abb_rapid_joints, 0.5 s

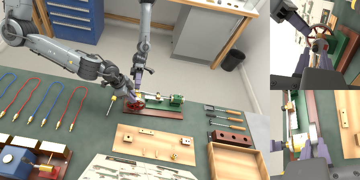R joints 29 15 -72 89 -41 -35 38, 343 134 120, 10 57 -82, 99 -16 0, 16. L joints -43 -4 2 81 -21 50 -107, 232 172 86, 99 -15 0, 0 -1 -100, 26. Torso joints 752. Base. Camera 777 13 768, -59 16 -79, 10 99 13
T_ROB_R: MoveAbsJ [29.2,14.9,-71.7,89.4,-40.9,-35.5,38.2], vmax, fine, tool0;
T_ROB_R: g_MoveTo 15.8;
T_ROB_L: MoveAbsJ [-43.1,-4.0,2.4,80.8,-21.3,50.3,-107.5], vmax, fine, tool0;
T_ROB_L: g_MoveTo 25.9;
Set_torso [752.1];
Set_base [0.0,0.0,0.0];

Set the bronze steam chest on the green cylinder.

T_ROB_R: MoveAbsJ [29.2,14.9,-71.7,89.3,-41.0,-35.4,38.3], vmax, fine, tool0;
T_ROB_R: g_MoveTo 26.8;
Set_base [0.1,0.0,0.0];
